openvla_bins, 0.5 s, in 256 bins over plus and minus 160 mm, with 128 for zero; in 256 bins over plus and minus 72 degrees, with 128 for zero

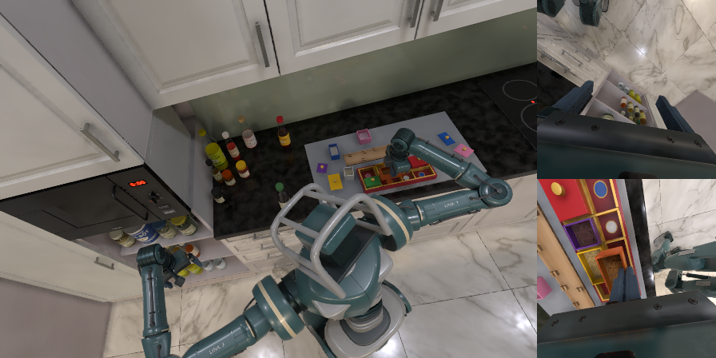R 501 -24 1118, 21 53 82, 12 82 -56, 2. L -293 333 975, 21 53 82, -81 57 -16, 110. Base. Camera 1118, -21 -53 -82

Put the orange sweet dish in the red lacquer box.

133 138 140 128 127 127 0 128 128 128 128 128 128 255 128 128 128
